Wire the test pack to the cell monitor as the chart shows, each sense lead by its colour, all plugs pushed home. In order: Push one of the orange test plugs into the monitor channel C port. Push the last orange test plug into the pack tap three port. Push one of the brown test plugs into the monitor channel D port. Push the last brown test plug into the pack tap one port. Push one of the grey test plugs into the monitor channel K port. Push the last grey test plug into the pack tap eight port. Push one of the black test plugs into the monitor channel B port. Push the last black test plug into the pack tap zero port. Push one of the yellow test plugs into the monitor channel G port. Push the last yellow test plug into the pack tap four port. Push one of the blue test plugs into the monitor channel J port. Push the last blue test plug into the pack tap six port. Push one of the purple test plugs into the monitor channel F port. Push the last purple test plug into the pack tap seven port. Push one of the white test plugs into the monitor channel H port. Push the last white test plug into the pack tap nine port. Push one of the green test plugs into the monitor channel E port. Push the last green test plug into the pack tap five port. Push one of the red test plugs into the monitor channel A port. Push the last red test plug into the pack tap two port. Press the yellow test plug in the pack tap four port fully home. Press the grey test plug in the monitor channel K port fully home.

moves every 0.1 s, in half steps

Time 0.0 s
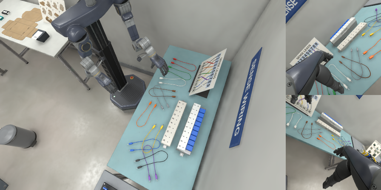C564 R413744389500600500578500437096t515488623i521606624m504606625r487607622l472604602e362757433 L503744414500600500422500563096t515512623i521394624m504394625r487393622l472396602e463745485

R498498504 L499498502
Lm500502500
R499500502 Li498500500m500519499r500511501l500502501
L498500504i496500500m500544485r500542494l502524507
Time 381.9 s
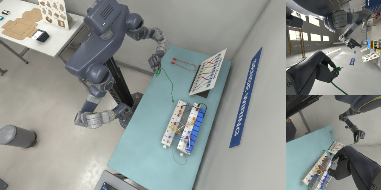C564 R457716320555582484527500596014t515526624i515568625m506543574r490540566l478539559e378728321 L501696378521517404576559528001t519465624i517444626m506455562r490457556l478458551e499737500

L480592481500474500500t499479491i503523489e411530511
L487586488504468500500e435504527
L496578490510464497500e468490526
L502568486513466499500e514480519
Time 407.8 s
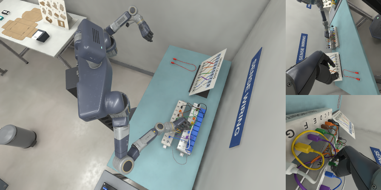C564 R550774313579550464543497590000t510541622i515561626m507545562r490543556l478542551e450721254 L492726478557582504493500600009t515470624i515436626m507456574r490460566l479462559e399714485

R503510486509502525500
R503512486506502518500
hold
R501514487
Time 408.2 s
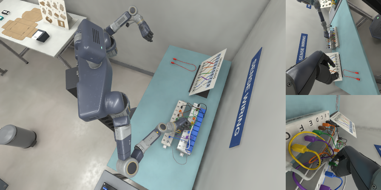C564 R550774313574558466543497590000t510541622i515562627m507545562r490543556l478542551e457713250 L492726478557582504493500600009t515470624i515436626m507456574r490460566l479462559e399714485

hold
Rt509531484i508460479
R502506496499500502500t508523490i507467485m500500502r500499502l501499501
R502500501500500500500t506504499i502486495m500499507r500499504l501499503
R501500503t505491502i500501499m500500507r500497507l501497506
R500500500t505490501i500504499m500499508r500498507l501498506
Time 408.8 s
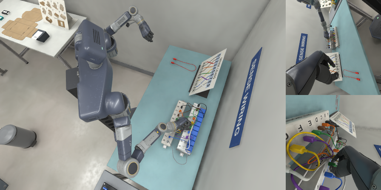C564 R551774313574558466543497590003t514535624i515561626m507544569r490540562l479539556e458713250 L493725478557582504493500600009t515470624i515436626m507456574r490460566l479462559e399714485

Rt503490501l500499504
Rt501495500i500504499m499499503
Ri499503500m499500502r500500502l500500502
Rt499499500l500500501
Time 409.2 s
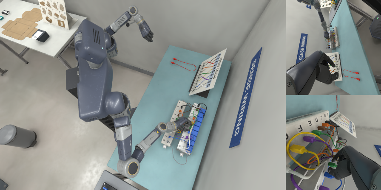C564 R551773313574558466543497590010t516529624i515565625m506543574r490540566l479539560e458713250 L492725478557582504493500600009t515470624i515436626m507456574r490460566l479462559e399714485

hold
R498502499t499499501
Ri500500501
Rt499499501
Ri500499500
hold
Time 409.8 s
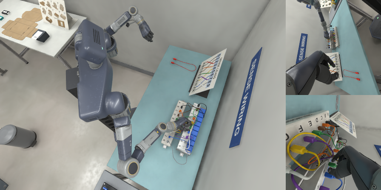C564 R551774313574558466543497590010t515529625i515565626m506543574r490540566l479539560e458713250 L493725478557582504493500600009t515470624i515436626m507456574r490460566l479462559e399714485

R496490500t499499500
R488474504
R478450506500496500500
R467426506501490503500t501501499
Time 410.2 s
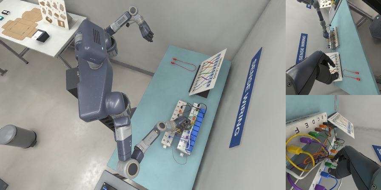C564 R549770314574558467543497590010t514528625i515564625m506543574r490540566l479539560e458708248 L493725478557582504493500600009t515470624i515436626m507456574r490460566l479462559e399714485

R463410500500484506500
R464408494498476510500
R469414485499470513500
R477424478499468513500
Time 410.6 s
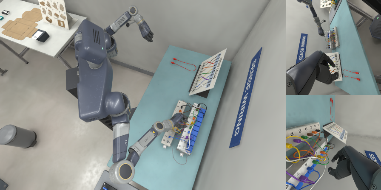C564 R542751314575562477529500596009t515530624i515565625m506543574r490540566l479539560e456678244 L493725478557582504493500600009t515470624i515436626m507456574r490460566l479462559e399714485

R483444478500474511500
R493472486500486506500
hold
hold
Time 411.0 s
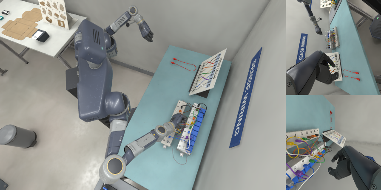C564 R539742311573567488514502599009t515530624i515565625m506543574r490540566l479539560e452663246 L492725478557582504493500600009t515470624i515436626m507456574r490460566l479462559e399714485

hold
R497500497
hold
B501502497
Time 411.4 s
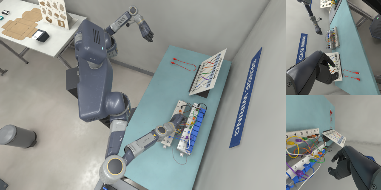C564 R539742311573567488514502599009t515530624i515565625m506543574r490540566l479539560e452663246 L493725478557582504493500600009t515470624i515436626m507456574r490460566l479462559e399714485

B503508489
B506516477
B509525464
B513532453
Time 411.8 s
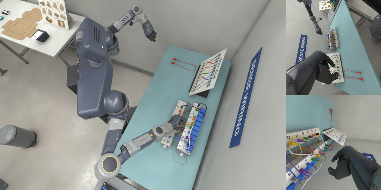C564 R536742309572567484521501598009t515530624i515565625m506543574r490540566l479539560e445663251 L501725478557582501500499600009t515470624i515436626m507456574r490460566l479462559e408714492

B516538444
B518543436
B520547429
B522550425
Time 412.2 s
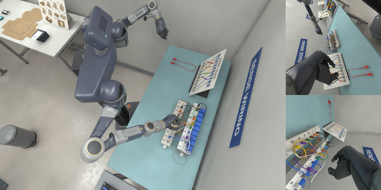C564 R527742308568567470539501592009t515530624i515565625m506543574r490540566l479539560e427663267 L525725481556582489519500598009t515470624i515436626m507456574r490460566l479462559e437714511

B522551424
B522551425
B521549427
B520546431
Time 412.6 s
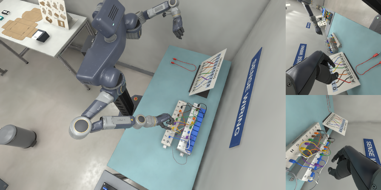C564 R517742308559567455559502581009t515530624i515565625m506543574r490540566l479539560e409663292 L554725478552582477541500591009t515470624i515436626m507456574r490460566l479462559e475714527

B518541438
B515536447
B512529456
B509522467
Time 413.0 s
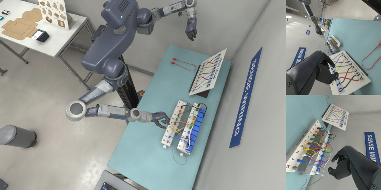C564 R510742310551567446572502570009t515530624i515565625m506543574r490540566l479539560e400664311 L575726471547582469555500583009t515470624i515436626m507456574r490460566l479462559e504714532

B505514480
B502506492
hold
hold
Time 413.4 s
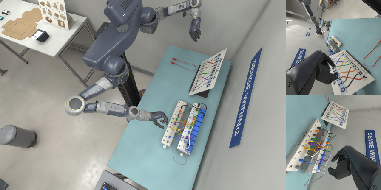C564 R508742310549567444574502567009t515530624i515565625m506543574r490540566l479539560e399664316 L578725469546582467558500581009t515470624i515436626m507456574r490460566l479462559e511714533

hold
hold
hold
hold
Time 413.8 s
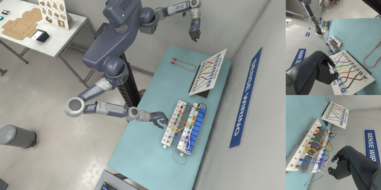C564 R507742310549567444574501567009t515530624i515565625m506543574r490540566l479539560e399663315 L578725468546582467558500581009t515470624i515436626m507456574r490460566l479462559e511714533

hold
hold
hold
L498496499501500507500t500504500i500497500
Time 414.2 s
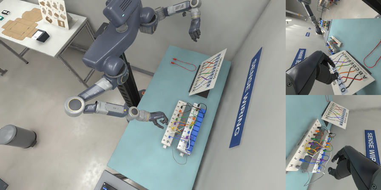C564 R507742310549567444574502567009t515530624i515565625m506543574r490540566l479539560e399663316 L578725468546582467558500581009t515470624i515436626m507456574r490460566l479462559e511714533

L498496499503498514500
L496504500504498523500
L491514501505498530500
L483528499508498533500
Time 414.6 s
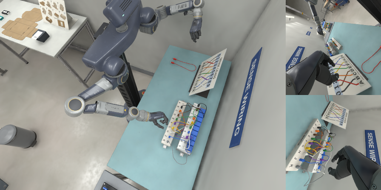C564 R508742310549567444574502567009t515530624i515565625m506543574r490540566l479539560e399663315 L577727468532590470557507582014t515474624i515433626m507456574r490460566l479462559e515711532

L477540497510498534500e519488497
L473552498512498535500
L470562499512500533500
L467572497513500531500
